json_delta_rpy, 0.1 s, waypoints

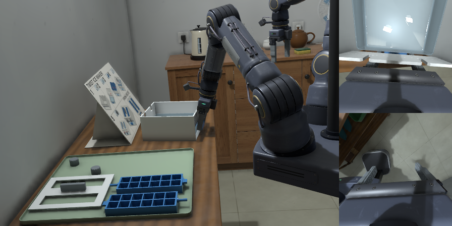R 347 -380 255, 0 0 -100, 0 -100 0, 110. L 532 -39 37, 23 12 -97, 46 -89 1, 76. Base. Camera -455 1190 612, 65 -69 -31, -75 -66 -10

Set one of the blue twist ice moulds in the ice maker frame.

{"right": {"position": {"x": -0.1, "y": 0.0, "z": -0.1}, "rotation": {"roll": -0.1, "pitch": -0.1, "yaw": 0.0}}, "left": {"position": {"x": -19.0, "y": -6.2, "z": 15.9}, "rotation": {"roll": 0.1, "pitch": 0.0, "yaw": 0.5}}, "base": {"forward": 0.2, "left": 0.1, "turn_left": -0.1}}
